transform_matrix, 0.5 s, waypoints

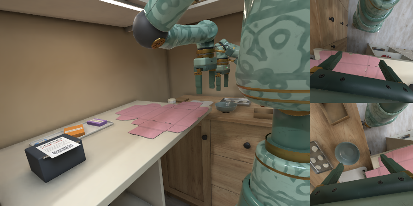R 319 -351 971, 0 0 -100, 0 100 0, 110. L 281 -50 1020, 0 0 -100, 0 100 0, 110. Base. Camera 2 574 1145, 65 -72 -25, -75 -65 -10
right matrix: -1.000 0.000 -0.002 0.319 0.000 1.000 0.002 -0.351 0.002 0.002 -1.000 0.971; gripper: 0.110
left matrix: -1.000 0.000 0.003 0.281 0.000 1.000 0.003 -0.050 -0.003 0.003 -1.000 1.020; gripper: 0.110
base: 0.000 0.000 0.000

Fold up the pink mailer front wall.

right matrix: -1.000 0.000 0.000 0.318 0.000 1.000 0.001 -0.351 0.000 0.001 -1.000 0.917
left matrix: -1.000 0.000 0.000 0.281 0.000 1.000 0.000 -0.049 0.000 0.000 -1.000 0.965
